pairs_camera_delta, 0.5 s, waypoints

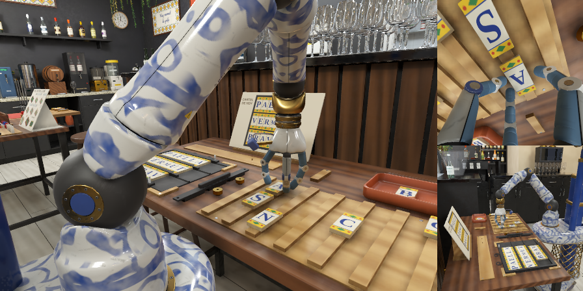R 170 99 677, 4 97 25, 26 -25 93, 40, tips 0 -15 146, 47 27 147, -13 8 146. Base. Camera 291, -4 -97 -25

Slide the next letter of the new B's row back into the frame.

position x=+0 y=+4 z=+1 rotation rx=+0.0 ry=+0.0 rz=-0.1 grip=-7 thumb thumb_x=+0 thumb_y=+0 thumb_z=+1 index index_x=-13 index_y=-7 index_z=+0 middle middle_x=+0 middle_y=+0 middle_z=+0 | base forward=+0 left=+0 turn_left=+0.0
